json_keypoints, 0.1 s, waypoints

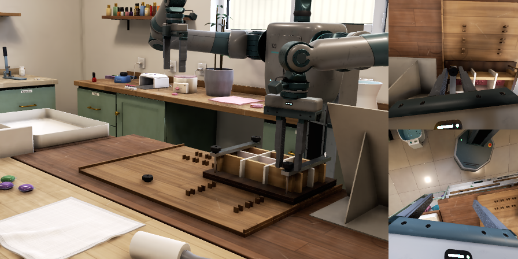R 468 -231 273, 0 0 -100, 0 100 0, 128. L 523 551 106, 0 -1 -100, 49 -87 1, 36. Base. Camera 1249 1432 425, -46 -87 -21, -89 46 3
{"right": {"points": [468.0, -231.0, 392.9, 467.7, -305.1, 272.9, 467.7, -157.1, 272.9]}, "left": {"points": [522.9, 551.5, 226.4, 536.4, 526.3, 106.6, 509.3, 575.2, 106.3]}, "base": [0.0, 0.0, 0.000]}

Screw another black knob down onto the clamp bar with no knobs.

{"right": {"points": [467.8, -231.7, 393.6, 467.7, -305.7, 273.5, 467.7, -157.7, 273.6]}, "left": {"points": [523.5, 551.5, 227.0, 549.5, 540.0, 107.1, 498.1, 561.8, 106.9]}, "base": [0.1, 0.0, -0.001]}
